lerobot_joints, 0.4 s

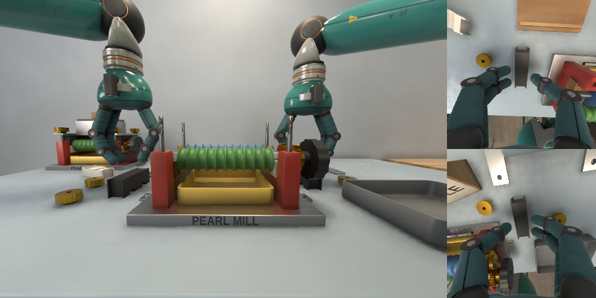R joints 114 66 -71 103 -79 93 -22, 506 -168 60, -1 0 -100, -8 -100 0, 32, tips 0 -25 144, 12 24 146, -12 24 146. L joints 115 73 -72 114 -78 92 -22, 465 182 66, 0 0 -100, 0 -100 0, 32, tips 0 24 144, 12 -26 147, -12 -24 146. Torso joints 379. Base. Head 1 6. Camera 187 1 106, 99 1 -10, 1 -100 0
{"right_j1.pos": 113.7, "right_j2.pos": 66.5, "right_j3.pos": -71.5, "right_j4.pos": 103.3, "right_j5.pos": -79.5, "right_j6.pos": 93.3, "right_j7.pos": -22.1, "right_grip.pos": 26, "right_thumb_x.pos": 0.0, "right_thumb_y.pos": -25.2, "right_thumb_z.pos": 144.2, "right_index_x.pos": 11.5, "right_index_y.pos": 24.1, "right_index_z.pos": 145.9, "right_middle_x.pos": -11.5, "right_middle_y.pos": 24.1, "right_middle_z.pos": 146.1, "left_j1.pos": 114.7, "left_j2.pos": 72.8, "left_j3.pos": -71.8, "left_j4.pos": 114.1, "left_j5.pos": -77.7, "left_j6.pos": 91.8, "left_j7.pos": -21.9, "left_grip.pos": 25, "left_thumb_x.pos": 0.0, "left_thumb_y.pos": 23.8, "left_thumb_z.pos": 143.9, "left_index_x.pos": 11.5, "left_index_y.pos": -25.7, "left_index_z.pos": 146.7, "left_middle_x.pos": -11.5, "left_middle_y.pos": -24.4, "left_middle_z.pos": 145.8, "t1.pos": 379.4, "forward.pos": 0.0, "left.pos": 0.0, "turn_left.pos": 0.0, "pan.pos": 0.7, "tilt.pos": 5.8}

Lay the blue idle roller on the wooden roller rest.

{"right_j1.pos": 116.8, "right_j2.pos": 69.3, "right_j3.pos": -70.8, "right_j4.pos": 106.9, "right_j5.pos": -75.5, "right_j6.pos": 94.9, "right_j7.pos": 11.9, "right_grip.pos": 32, "right_thumb_x.pos": 0.0, "right_thumb_y.pos": -29.2, "right_thumb_z.pos": 144.8, "right_index_x.pos": 11.5, "right_index_y.pos": 28.2, "right_index_z.pos": 146.4, "right_middle_x.pos": -11.5, "right_middle_y.pos": 28.0, "right_middle_z.pos": 146.1, "left_j1.pos": 123.4, "left_j2.pos": 70.5, "left_j3.pos": -69.7, "left_j4.pos": 108.6, "left_j5.pos": -70.6, "left_j6.pos": 99.0, "left_j7.pos": -15.0, "left_grip.pos": 29, "left_thumb_x.pos": 0.0, "left_thumb_y.pos": 27.7, "left_thumb_z.pos": 145.4, "left_index_x.pos": 11.5, "left_index_y.pos": -26.7, "left_index_z.pos": 146.7, "left_middle_x.pos": -11.5, "left_middle_y.pos": -26.1, "left_middle_z.pos": 146.8, "t1.pos": 378.6, "forward.pos": 0.0, "left.pos": 0.0, "turn_left.pos": 0.0, "pan.pos": 0.5, "tilt.pos": 5.8}
